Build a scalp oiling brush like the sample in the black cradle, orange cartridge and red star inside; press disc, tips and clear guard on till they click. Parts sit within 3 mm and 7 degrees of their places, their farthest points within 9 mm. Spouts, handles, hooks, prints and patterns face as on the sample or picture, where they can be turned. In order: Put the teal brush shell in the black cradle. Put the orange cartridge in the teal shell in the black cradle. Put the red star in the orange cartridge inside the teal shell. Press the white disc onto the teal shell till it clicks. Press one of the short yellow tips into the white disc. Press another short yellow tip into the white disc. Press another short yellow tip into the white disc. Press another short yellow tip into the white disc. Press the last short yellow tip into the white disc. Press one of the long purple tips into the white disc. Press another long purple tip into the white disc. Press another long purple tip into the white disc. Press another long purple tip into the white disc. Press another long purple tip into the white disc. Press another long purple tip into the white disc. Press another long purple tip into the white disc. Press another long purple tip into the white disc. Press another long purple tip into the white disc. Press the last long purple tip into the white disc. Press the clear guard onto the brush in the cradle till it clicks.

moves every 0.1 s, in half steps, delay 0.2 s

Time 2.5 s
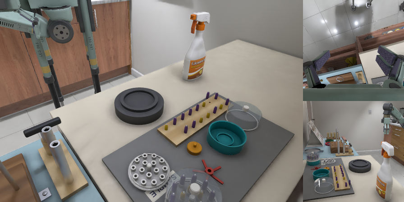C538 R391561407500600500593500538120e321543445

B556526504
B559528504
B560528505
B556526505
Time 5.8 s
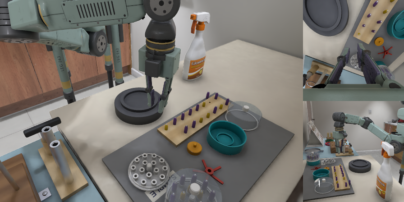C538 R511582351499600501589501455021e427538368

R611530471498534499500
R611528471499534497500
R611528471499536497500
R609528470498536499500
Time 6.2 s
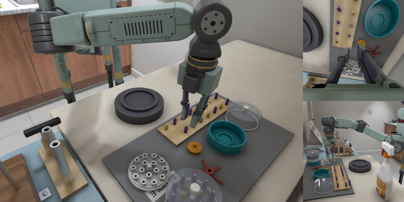C538 R536589345499600501573501432021e451543366

R607524471496534498500
R599522474496534498500
R567520483498528499500
R537514490498520499500
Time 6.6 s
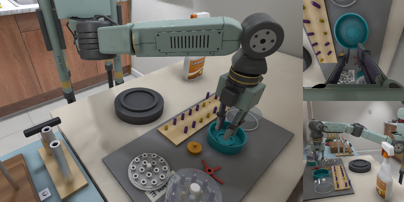C538 R556594340500600501557501418021e476548373

R514508494498512499500
R505502498
hold
hold
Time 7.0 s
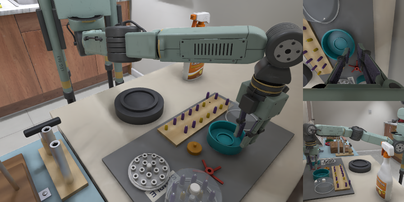C538 R563596338500600500545500411021e483550376

R501524498
R504544497
R504550497
R503538499
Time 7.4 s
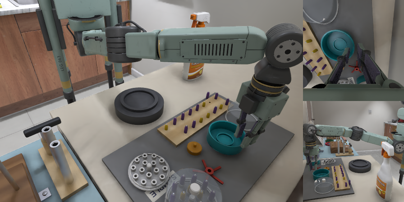C538 R563599338500600500545500411021e482552375

R500520500
hold
hold
R500500500500500500479
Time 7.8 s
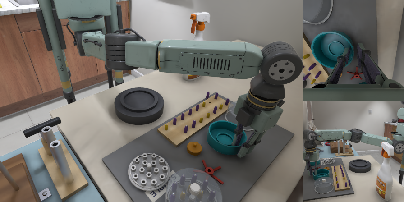C538 R564606338500600500545500411021e481555374

hold
hold
hold
hold
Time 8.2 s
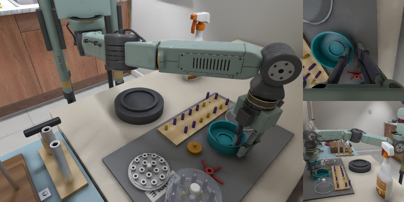C538 R564606337500600500545500411007e481555374

hold
hold
hold
R500498500
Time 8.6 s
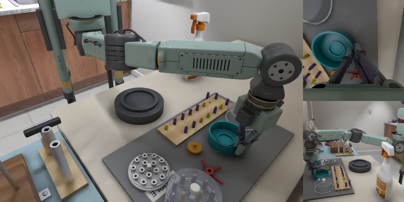C538 R564606338500600500545500411004e481555374

R500484500
R499466502
R493442505
R482428513
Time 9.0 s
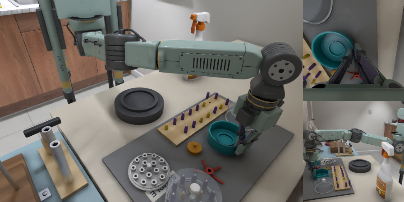C538 R564603338500600500545500411003e482553374

R458434526
R434448541
R419464549
R415476553
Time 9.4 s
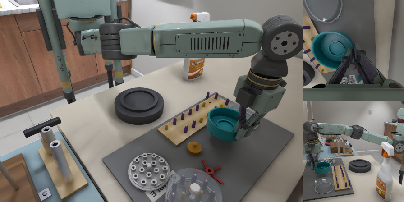C538 R556589343500600499545499411003e471545372

R414488555
R411496556
R412502554e404498489
R412508554e410516488
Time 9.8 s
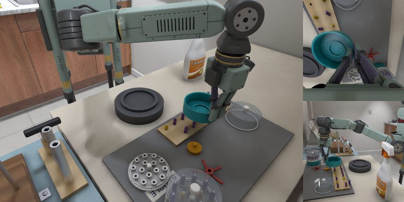C538 R537586354501600499545498411003e449539368

R414512555e413516494
R414514555
R413514557
R414516555
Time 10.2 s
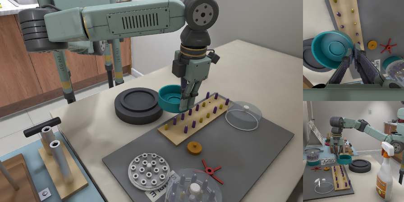C538 R519588365500600499545499411003e429541367

R417516552
R424516549
R447512534
R468510519
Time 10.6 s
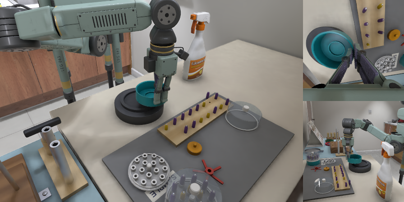C538 R504591374500600499545499411003e412542369

R487506507
hold
hold
hold
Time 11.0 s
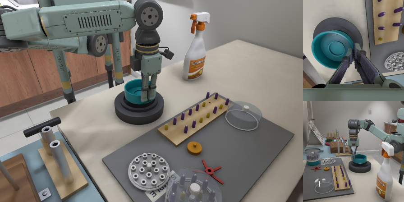C538 R498593378500600500545500411003e408542370

R496514503
R494528504
R495530502
R498524499
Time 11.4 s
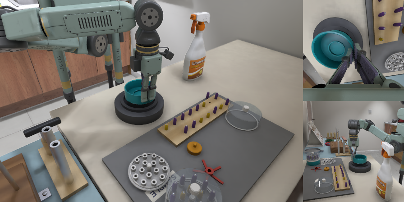C538 R497595378500600500545500411003e408544370

hold
R500504500
hold
hold
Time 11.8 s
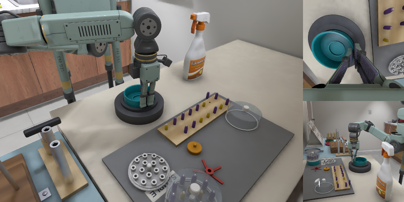C538 R497599378500600500545500411003e407545370

R500500500500500500510
hold
hold
hold
hold
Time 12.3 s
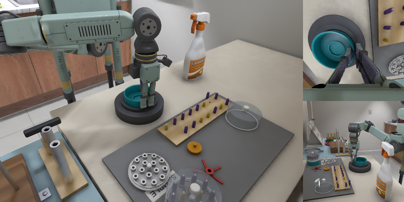C538 R497599378500600500545500411016e407545370

hold
R500488500
R500464500
R504450497500502500500
R508454493500506500500
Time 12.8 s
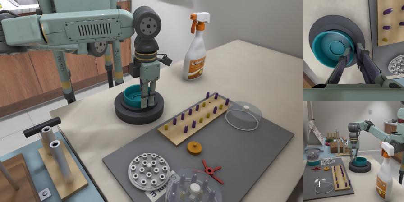C538 R497596378500600500545500411016e407544370

R522466475500514500505
R539480455500520500500
R553490440500524500500
R561500432500526500500
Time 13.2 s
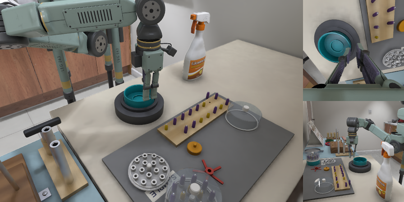C538 R501588373500600500537500407021e412540370

R565510430500526500500
R562518431498526499500
R563526429498526499500
R564532427498526499500
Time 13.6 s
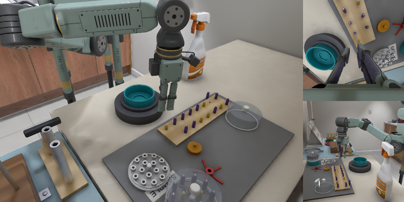C538 R514589359499600501520501402021e425539367

R563538429498526499500
R558540435498524499500
R547540448498522499500
R531538466498518499500
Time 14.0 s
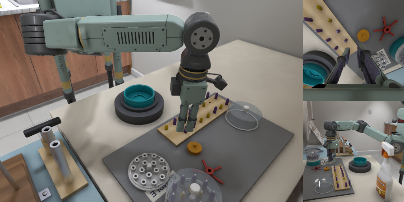C538 R529597343499600501499501400021e440544365

R515528483496512498500
R505516494
hold
hold
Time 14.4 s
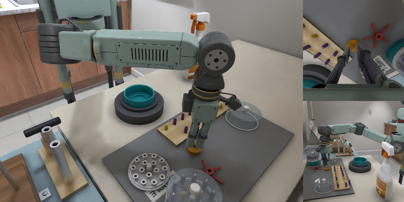C538 R532602340500600500492500400021e445547364

hold
R500514500
R500528500501500498485
R498526499
hold
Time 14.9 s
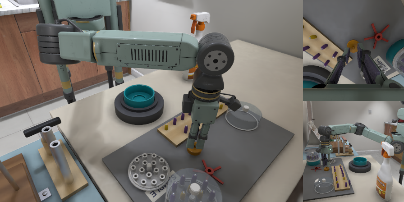C538 R532604340500600499492499400021e444548364

R499500502
hold
hold
hold
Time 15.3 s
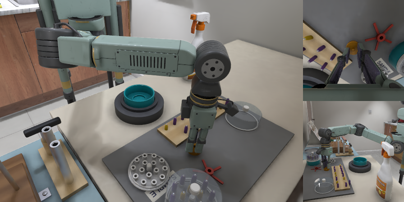C538 R531606340501600500492500400021e444549363

hold
hold
hold
R500498500
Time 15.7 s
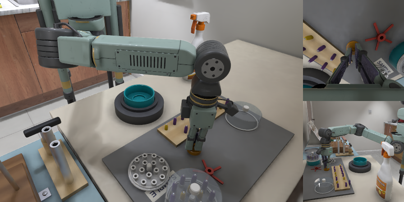C538 R531606340501600500492500400008e444549363

R500484500500500500497
R499468502
R496452507500496500500
R487444516499494502500
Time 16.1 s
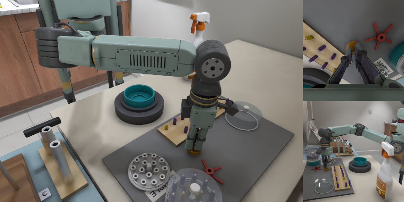C538 R531603340501600500492500400007e444547364

R468442536499492502500
R452442559500488500500
R440452568500486500500
R437460576502486501500e433498504
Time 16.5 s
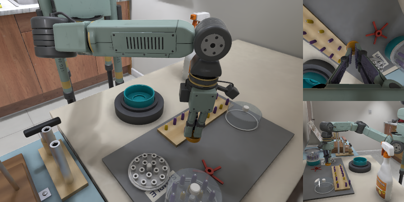C538 R526591347500600499498499400007e438541366

R436472577502486501500e435512500
R437480576502486501500
R436490577502486501500
R436496577502488501500
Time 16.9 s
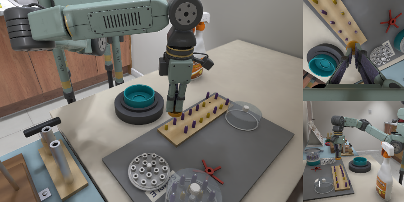C538 R512585363501600499508499400007e423540367

R437504576504488502500
R437510576504486502500
R440514573502486501500
R444518566502486501500
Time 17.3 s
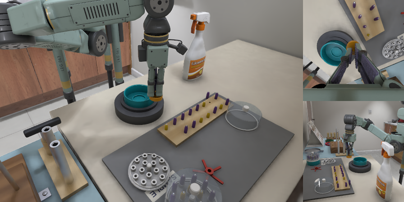C538 R499585378500600499518499402007e410540371

R460520547502490501500
R477518527502492501500
R492510512
hold
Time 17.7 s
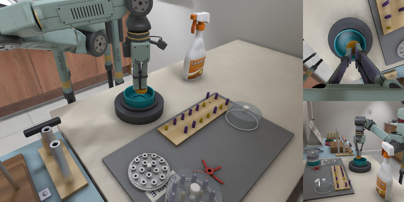C538 R490588389501600499525499403007e402543373

R499500502502500501500
R500500500
R500504500
R500520500
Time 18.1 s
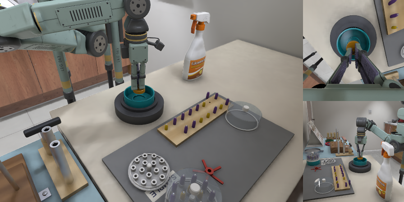C538 R490589389500600500526500403007e402543373

R500538500
R500538500
R500530500
R500522500
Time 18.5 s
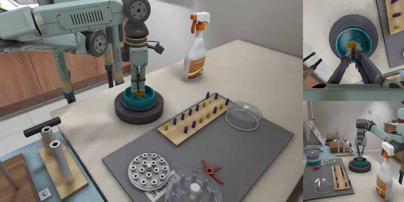C538 R490594389500600500526500403007e402545372

R500520500
hold
hold
R500502500500500500510
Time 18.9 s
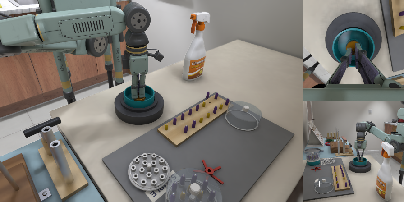C538 R490598389500600500526500403007e402547371

hold
hold
R500500500
R500498500
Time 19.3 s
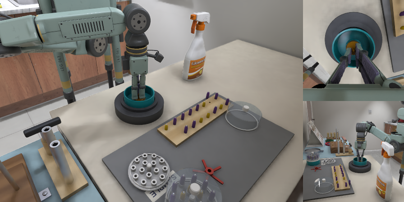C538 R490598389500600500526500404016e402547371

R500478500
R501456498
R506452492
R514462480500500500517
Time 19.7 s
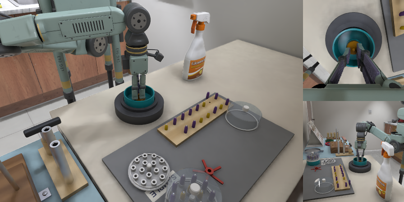C538 R490595389500600500526500403017e402545372

R532476456
R548488432
R558500417
R563508411
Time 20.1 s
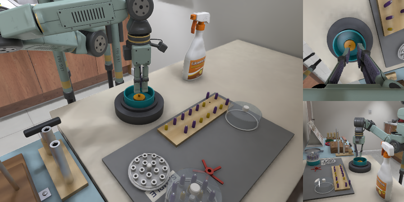C538 R496588381500600500526500403030e407543370

R563514411
R565520407
R566526406
R566530406
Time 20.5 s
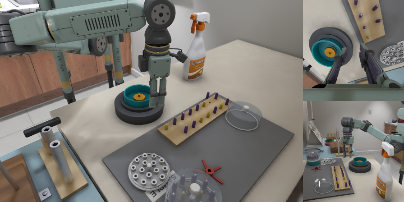C538 R509590362500600501526501403034e421545366

R564530409
R565532407
R564532409
R564532409
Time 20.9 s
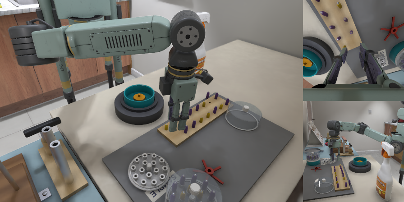C538 R521596346500600501526501403034e436550363

R563532411
R555528423
R540524444
R524518467
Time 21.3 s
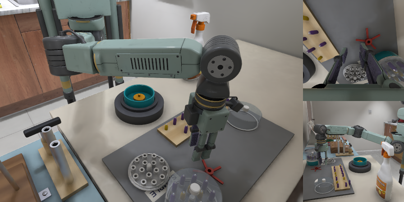C538 R536603326500600501526501403034e455555363

R510512485
hold
hold
hold
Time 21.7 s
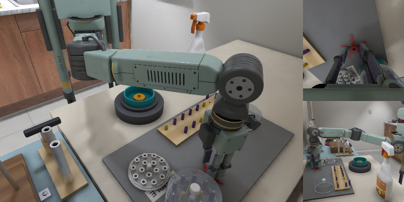C538 R539605321500600500526500403034e460557364

R500510500
R500520500
R500518500500500500482
R501508498
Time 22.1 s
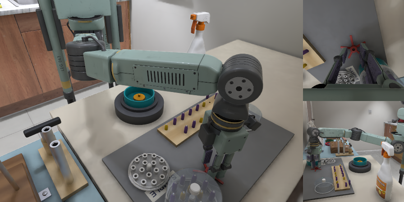C538 R539606321500600500526500403034e460558364

hold
hold
hold
R500500500500500500495
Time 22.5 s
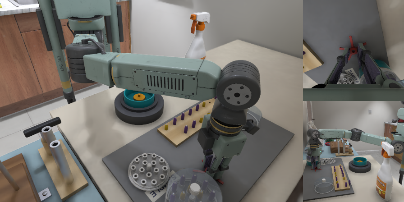C538 R539608321500600500526500403019e460558364

hold
hold
R500492500
R500480500
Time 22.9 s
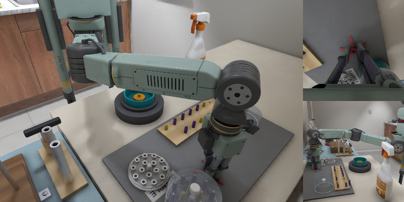C538 R539608321500600500526500403019e460558364

R497468505
R491464513
R477462531500502500500
R462464557
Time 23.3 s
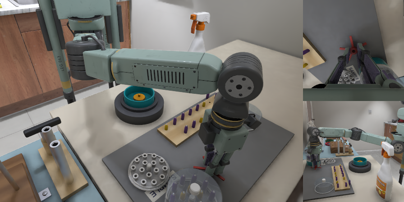C538 R538602323500600500526500403019e459555364

R447464578502504501500
R440466586502504501500
R438466592502504501500
R437468593
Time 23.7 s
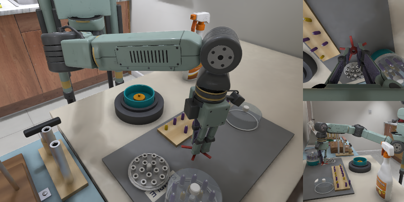C538 R527594339501600499524499403019e443549363

R437472593504502502500
R435476593504504502500
R438478592
R437482593502502501500e435490516
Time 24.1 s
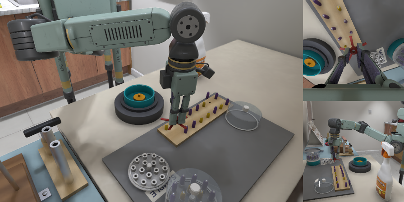C538 R513589358500600499521499402019e426544365

R437490593502504501500
R437496593
R438504592504504502500
R440510586
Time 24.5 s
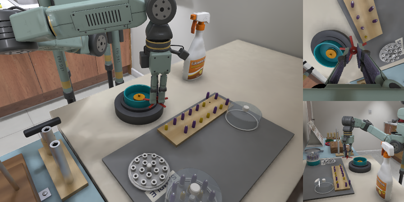C538 R502587374500600499520499402019e413542369

R454518569502502501500
R470520545502502501500
R486518524
R495508509
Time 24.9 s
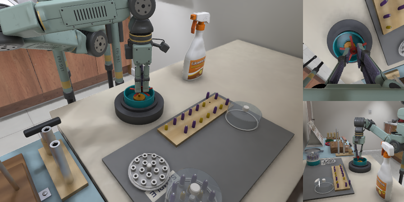C538 R492590388500600499518499402019e404542372

R499502502
hold
hold
R500516500
R500530500
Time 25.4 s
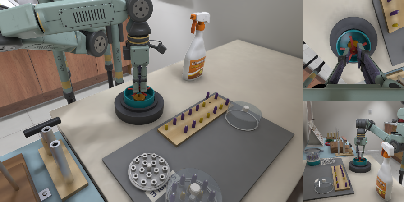C538 R491591389500600500518500402019e403542372

R500532500
R500524500
R500514500
hold
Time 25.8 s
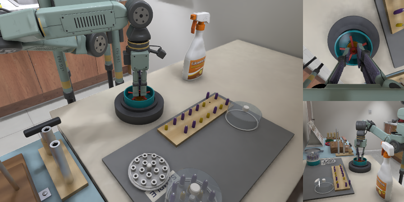C538 R491597389500600500518500402019e403545371

hold
R500502500500500500511
R500500500
hold
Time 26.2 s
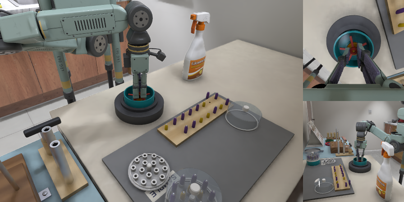C538 R491597389500600500518500402019e403545371

hold
hold
hold
R500488500
R499468497500502500500
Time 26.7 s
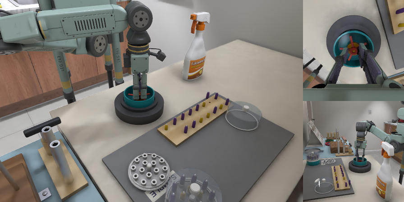C538 R491597389500600500518500402030e403545371

R501458485500506500500
R504462466500512500500
R508476441500518500497
R510488420500520500500
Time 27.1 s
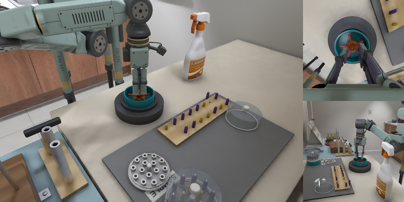C538 R491589385500600500512500401030e403542373

R509498408500520500500
R510504402500520500500
R511512403498520499500
R511518403498522499500
